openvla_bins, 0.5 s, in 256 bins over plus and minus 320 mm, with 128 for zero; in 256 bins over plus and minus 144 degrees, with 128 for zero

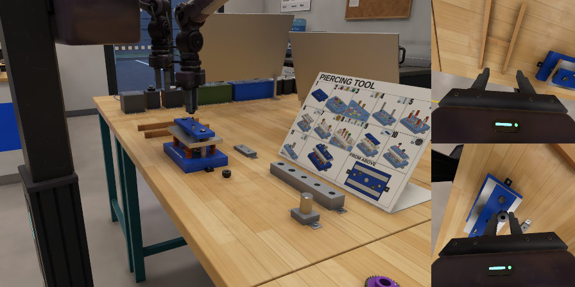R -78 -117 1096, 1 94 33, 45 -30 84, 25. L -202 -219 1286, 1 94 33, 59 26 -77, 60. Base. Camera 403, -1 -94 -33

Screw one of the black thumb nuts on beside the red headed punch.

128 129 128 128 128 128 24 128 128 128 128 128 128 139 128 128 128
